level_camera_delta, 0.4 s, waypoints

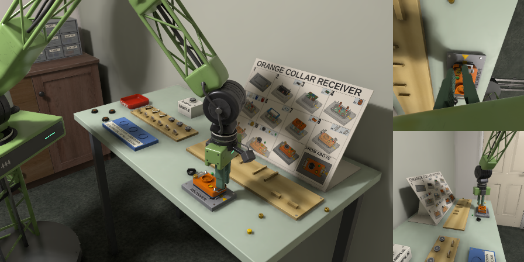R 63 551 747, 0 100 0, -54 0 -84, 16. Camera 1410, -1 46 89, 100 1 0

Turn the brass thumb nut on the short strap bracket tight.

R500499500500500500484
